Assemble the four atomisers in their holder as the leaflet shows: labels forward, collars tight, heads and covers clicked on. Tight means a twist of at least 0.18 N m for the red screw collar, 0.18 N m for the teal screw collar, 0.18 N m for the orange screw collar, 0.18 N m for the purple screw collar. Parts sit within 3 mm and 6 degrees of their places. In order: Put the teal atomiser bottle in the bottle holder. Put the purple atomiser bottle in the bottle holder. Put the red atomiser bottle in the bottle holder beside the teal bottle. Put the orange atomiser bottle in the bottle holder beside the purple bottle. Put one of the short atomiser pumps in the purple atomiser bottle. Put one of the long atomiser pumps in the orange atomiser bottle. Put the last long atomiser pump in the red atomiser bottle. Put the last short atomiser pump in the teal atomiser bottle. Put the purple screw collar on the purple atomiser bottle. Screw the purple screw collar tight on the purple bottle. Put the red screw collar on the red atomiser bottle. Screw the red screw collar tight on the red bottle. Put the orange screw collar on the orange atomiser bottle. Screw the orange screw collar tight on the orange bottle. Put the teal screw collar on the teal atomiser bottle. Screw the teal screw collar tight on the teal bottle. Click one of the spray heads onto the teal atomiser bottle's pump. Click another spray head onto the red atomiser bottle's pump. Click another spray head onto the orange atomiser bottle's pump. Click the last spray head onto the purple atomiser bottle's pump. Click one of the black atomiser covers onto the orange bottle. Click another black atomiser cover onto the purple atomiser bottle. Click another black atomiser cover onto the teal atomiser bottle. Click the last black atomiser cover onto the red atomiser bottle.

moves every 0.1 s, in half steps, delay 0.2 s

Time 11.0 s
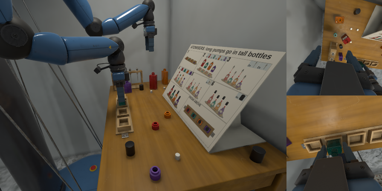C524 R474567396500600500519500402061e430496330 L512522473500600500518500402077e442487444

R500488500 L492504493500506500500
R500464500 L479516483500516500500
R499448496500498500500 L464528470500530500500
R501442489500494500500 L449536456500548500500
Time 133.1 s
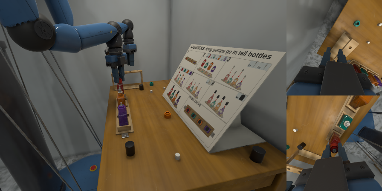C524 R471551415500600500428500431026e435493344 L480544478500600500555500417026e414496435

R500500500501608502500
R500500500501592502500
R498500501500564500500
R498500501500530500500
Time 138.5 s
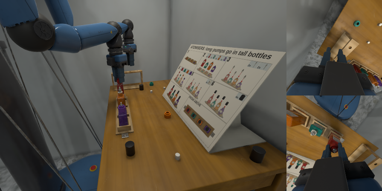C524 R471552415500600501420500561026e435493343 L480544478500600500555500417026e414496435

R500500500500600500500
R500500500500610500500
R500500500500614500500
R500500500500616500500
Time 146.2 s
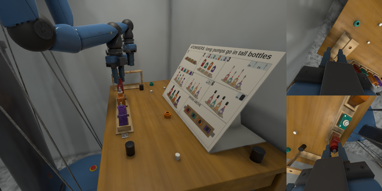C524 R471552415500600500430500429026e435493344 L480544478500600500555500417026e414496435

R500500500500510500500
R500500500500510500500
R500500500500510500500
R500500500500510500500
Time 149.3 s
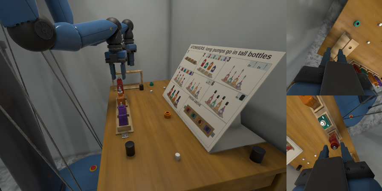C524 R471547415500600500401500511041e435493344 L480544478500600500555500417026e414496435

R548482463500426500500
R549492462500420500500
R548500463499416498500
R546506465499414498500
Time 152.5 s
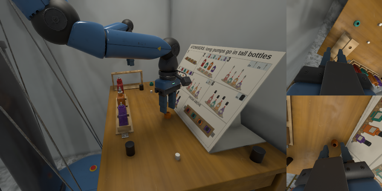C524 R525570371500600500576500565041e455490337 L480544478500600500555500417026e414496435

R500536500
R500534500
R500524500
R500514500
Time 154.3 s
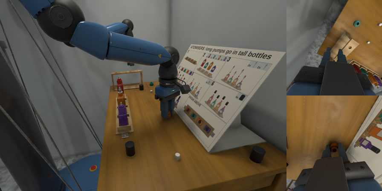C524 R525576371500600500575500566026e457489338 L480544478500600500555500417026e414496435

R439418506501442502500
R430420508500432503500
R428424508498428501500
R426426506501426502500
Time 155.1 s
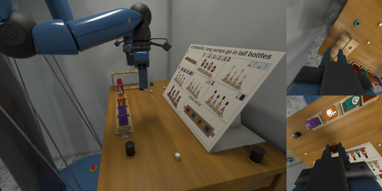C524 R500543373500600500498500600026e434496329 L480544478500600500555500417026e414496435

R429490509500458503500
R442512510501468502500
R465526507501480502500
R485530504501490502500
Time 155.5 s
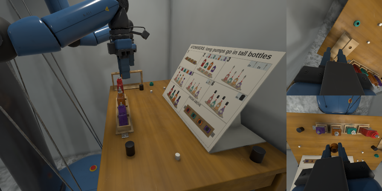C524 R483535375500600500458500591026e425497323 L480544478500600500555500417026e414496435

R496520501
R499506498500498500500
hold
hold
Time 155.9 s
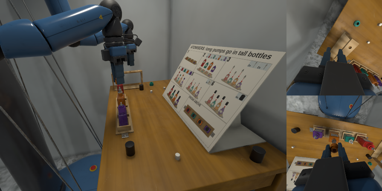C524 R478540376499600500449499586026e422497320 L480544478500600500555500417026e414496435

hold
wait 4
R500512500
R500524500499500498500
R500530500
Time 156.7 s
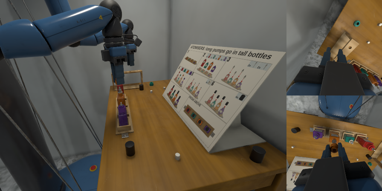C524 R478541376499600500448500586026e422497320 L480544478500600500555500417026e414496435

R500530500
R500524500
R500518500
R500512500
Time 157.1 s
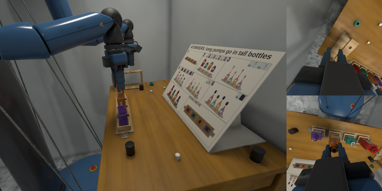C524 R478547376500600499448500586026e422497320 L480544478500600500555500417026e414496435

R500510500
hold
hold
R500502500500534500500
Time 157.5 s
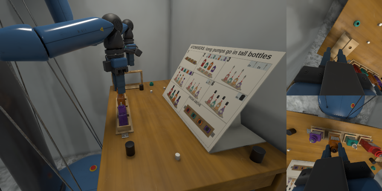C524 R478550376500600500448500586026e421497319 L480544478500600500555500417026e414496435

R500502500500570500500
R500502500500594500500
R500502500500608500500
R500502500500614500500
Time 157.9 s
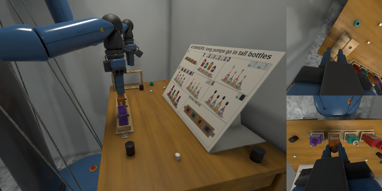C524 R478550376500600500465500594026e421497319 L480544478500600500555500417026e414496435

R500502500500614500500
R500502500500614500500
R500502500500614500500
R500502500500614500500
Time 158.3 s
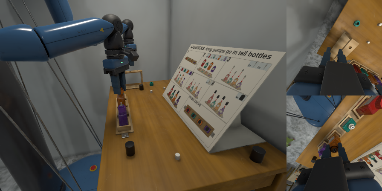C524 R478550376500600500553500585026e421497320 L480544478500600500555500417026e414496435

R500502500500614500500
R500502500500614500500
R500502500500616500500
R500502500500616500500
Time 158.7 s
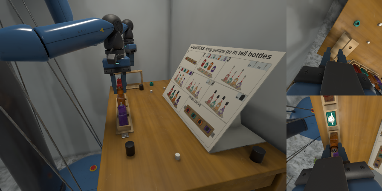C524 R478550376500600500599500514026e421497320 L480544478500600500555500417026e414496435

R500502500500614500500
R500502500500614500500
R500502500500616500500
R500502500500614500500
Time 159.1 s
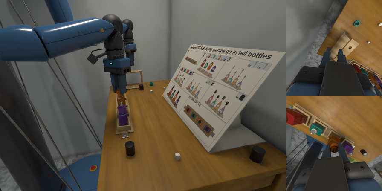C524 R478550376500600500575500433026e421497320 L480544478500600500555500417026e414496435

R500502500500614500500
R499502498500616500500
R499502498500616500500
R500502500500614500500
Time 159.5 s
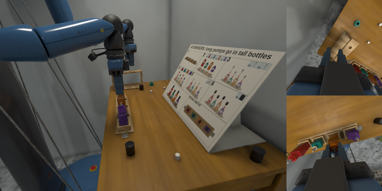C524 R478551376500600500497500400026e421497319 L480544478500600500555500417026e414496435

R500502500500614500500
R500502500500614500500
R500502500500614500500
R500502500500614500500
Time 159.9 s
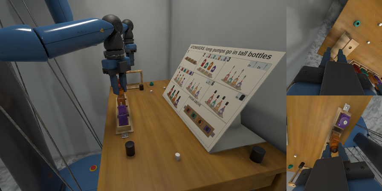C524 R478551376500600500421500438026e421497319 L480544478500600500555500417026e414496435

R500502500500612500500
R500502500500600500500
R500500500500582500500
R500500500500548500500
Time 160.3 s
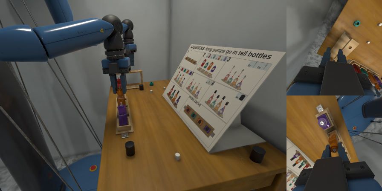C524 R478551376500600500402500520026e421497319 L480544478500600500555500417026e414496435

R500500500500516500500
hold
hold
R500500500500500500510
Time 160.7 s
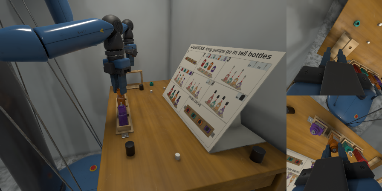C524 R478551376500600500417500556026e421497319 L480544478500600500555500417026e414496435

R500500500500500500509
hold
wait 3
R499500498500484500500
R499500498500454500500
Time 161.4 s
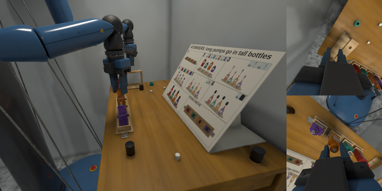C524 R478551376500600500417500556035e421497319 L480544478500600500555500417026e414496435

R500500500500424500500
R498500501500406500500
R498500501500398500500
R500500500500394500500
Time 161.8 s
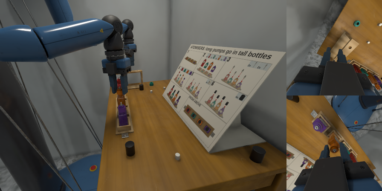C524 R478551376500600500403500525035e421497319 L480544478500600500555500417026e414496435

R502498499500392500500
R500498500500392500500
R500500500500394500500
R500500500500394500500
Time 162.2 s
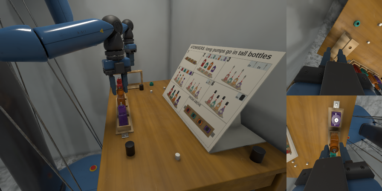C524 R478551376500600500415500448035e421497319 L480544478500600500555500417026e414496435

R500500500500394500500
R500500500500394500500
R500500500499394498500
R500500500499394498500
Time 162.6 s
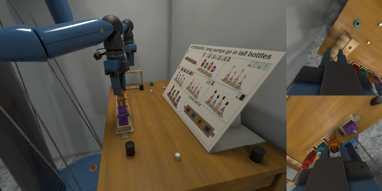C524 R478551376500600500470500405035e421497319 L480544478500600500555500417026e414496435

R500498500500394500500
R500498500500394500500
R500500500500394500500
R500500500500394500500
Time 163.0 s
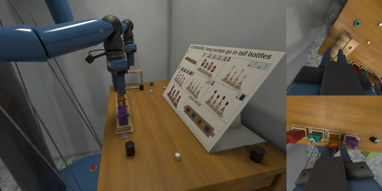C524 R478551376500600500557500418035e421497319 L480544478500600500555500417026e414496435

R500500500500394500500
R500500500499394498500
R500500500499392498500
R500500500500392500500
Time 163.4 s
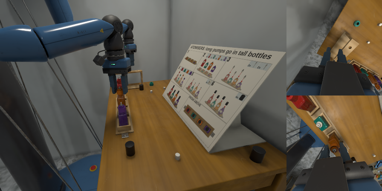C524 R478551376500600501599500486035e421497319 L480544478500600500555500417026e414496435

R500498500500394500500
R499498498500394500500
R497500500500394500500
R500500500500394500500
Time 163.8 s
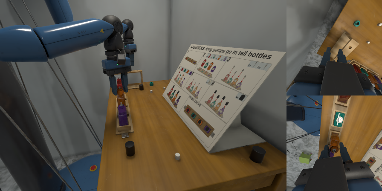C524 R478551376500600500584500555035e421497319 L480544478500600500555500417026e414496435

R500500500500394500500
R500500500500394500500
R500500500500400500500
R500498500500414500500
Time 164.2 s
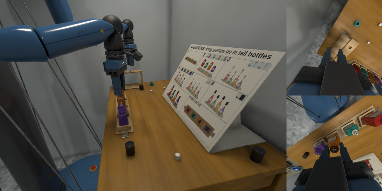C524 R478551376500600500507500600035e421497319 L480544478500600500555500417026e414496435

R500498500500440500500
R500500500502472499500
hold
hold
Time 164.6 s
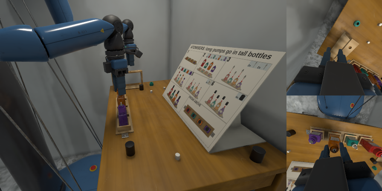C524 R478551376499600500447500585035e422497320 L480544478500600500555500417026e414496435

hold
R500500500500502500465
hold
hold
hold
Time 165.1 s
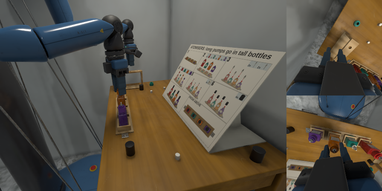C524 R478551376500600501444499583035e421497319 L480544478500600500555500417026e414496435

hold
hold
R500498500500518500500
R500498500500550500500
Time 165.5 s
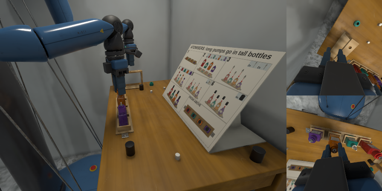C524 R478551376500600501445499583026e421497319 L480544478500600500555500417026e414496435

R500500500500580500500
R500500500500602500500
R500500500500612500500
R500500500500614500500
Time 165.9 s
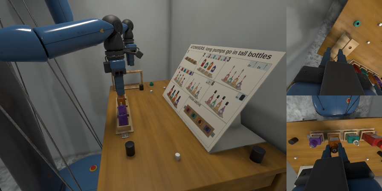C524 R478551376500600501477499597026e421497319 L480544478500600500555500417026e414496435

R500500500500614500500
R500500500500614500500
R500500500500614500500
R500500500500616500500
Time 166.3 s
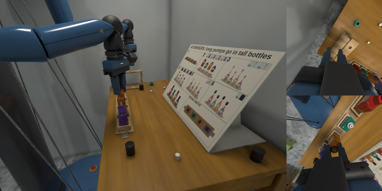C524 R478551376500600500559499581026e421497319 L480544478500600500555500417026e414496435

R500500500501616502500
R500500500501614502500
R500500500500616500500
R498500501500616500500
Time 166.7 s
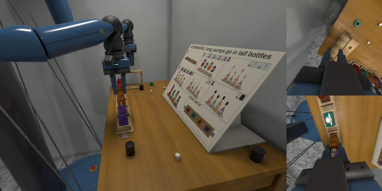C524 R478551376500600500600500505026e421497319 L480544478500600500555500417026e414496435

R498500501500614500500
R500500500500614500500
R500500500501616502500
R500498500500616500500
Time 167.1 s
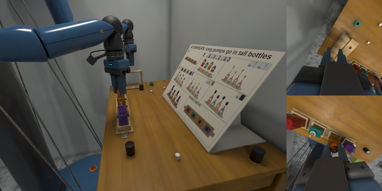C524 R478551376500600499568499426026e421497319 L480544478500600500555500417026e414496435

R500498500500614500500
R500500500502614499500
R499500498502614499500
R500500500500616500500
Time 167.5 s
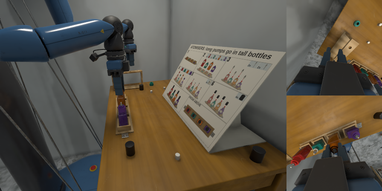C524 R478551376500600499486499401026e422497320 L480544478500600500555500417026e414496435

R500500500500616500500
R500500500500614500500
R500500500500614500500
R500500500500614500500
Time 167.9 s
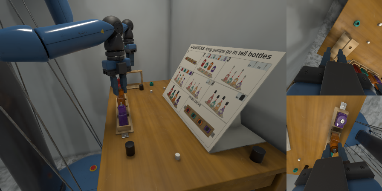C524 R478551376500600500415500448026e421497319 L480544478500600500555500417026e414496435

R500500500500606500500
R500500500499594498500
R500500500499566498500
R500498500500530500500
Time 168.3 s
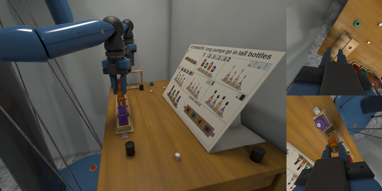C524 R478552376499600500405499530026e421497319 L480544478500600500555500417026e414496435

hold
hold
R500500500500498500510
R500500500500500500509
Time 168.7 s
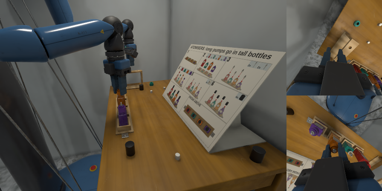C524 R478552376500600500418500557026e421497319 L480544478500600500555500417026e414496435

hold
hold
hold
hold
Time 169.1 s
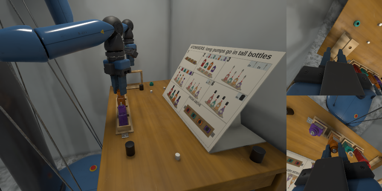C524 R478552376500600500418500557026e421497319 L480544478500600500555500417026e414496435

R499498498500494500500
R499500498500468500500
R500500500500438500500
R500500500500414500500
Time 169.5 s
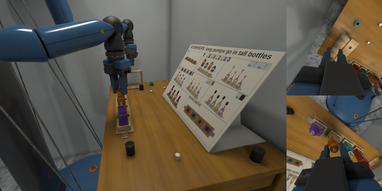C524 R478551376500600500417500556035e421497319 L480544478500600500555500417026e414496435

R500500500500400500500
R500500500500394500500
R500498500500392500500
R500498500500394500500
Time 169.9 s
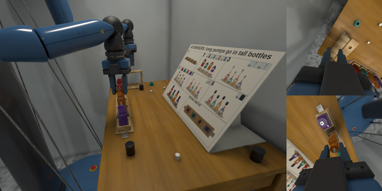C524 R478552376500600500400500498035e421497319 L480544478500600500555500417026e414496435

R500500500500394500500
R500500500500392500500
R500500500500394500500
R500500500500394500500
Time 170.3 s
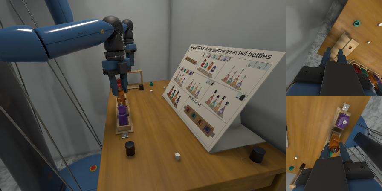C524 R478552376500600500434500425035e421497319 L480544478500600500555500417026e414496435

R500500500500394500500
R499500498500392500500
R499500498500392500500
R500498500500394500500
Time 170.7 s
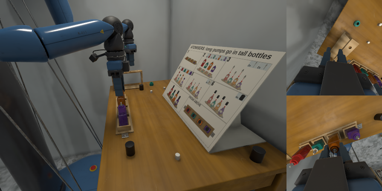C524 R478552376500600500509500400035e421497319 L480544478500600500555500417026e414496435

R500498500500394500500
R500500500500394500500
R498500501500392500500
R498500501500392500500
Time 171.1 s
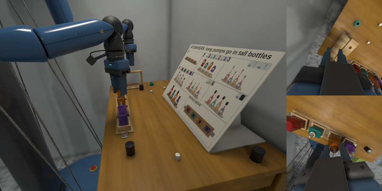C524 R478551376500600500579500439035e421497319 L480544478500600500555500417026e414496435

R500500500500394500500
R500500500500394500500
R500498500500394500500
R500498500500394500500
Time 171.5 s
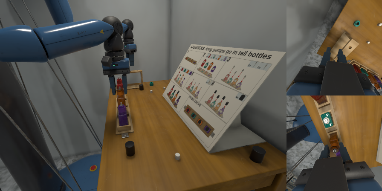C524 R478552376500600500599500517035e421497319 L480544478500600500555500417026e414496435

R500500500500392500500
R500500500500392500500
R500500500502394499500
R500500500502394499500
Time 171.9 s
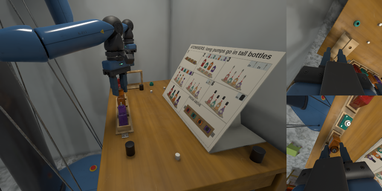C524 R478552376499600500555500584035e421497319 L480544478500600500555500417026e414496435

R500500500500396500500
R500498500500406500500
R500498500500424500500
R499500498500458500500
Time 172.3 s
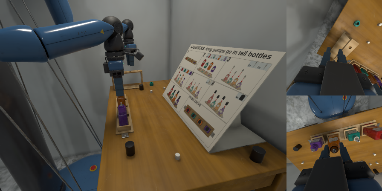C524 R478552376500600500477500597035e421497319 L480544478500600500555500417026e414496435

R500500500500486500500
R500500500
hold
R500500500500500500465
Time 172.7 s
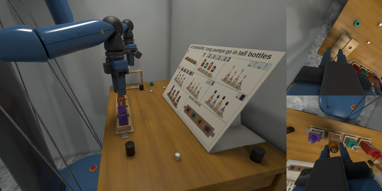C524 R478552376499600500444500583035e421497319 L480544478500600500555500417026e414496435

hold
hold
hold
R500500500500506500500
R500500500500536500500
